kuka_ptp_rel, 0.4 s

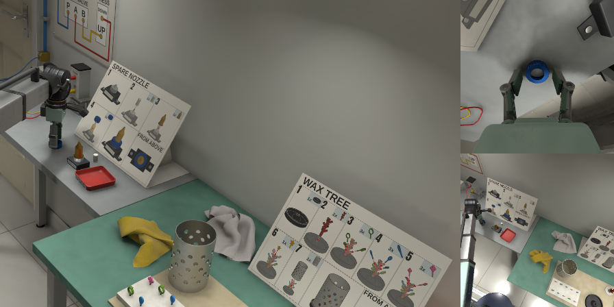R joints -32 89 124 124 0 -89 -106, 649 376 25, 0 0 -100, -66 -75 0, 57. Torso joints 599. Camera -167 -1031 922, 69 55 -47, 68 -71 17

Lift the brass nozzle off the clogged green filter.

PTP_REL {A1 3.63, A2 2.04, A3 -12.6, A4 -12.6, A5 0.00, A6 -1.99, A7 8.80}
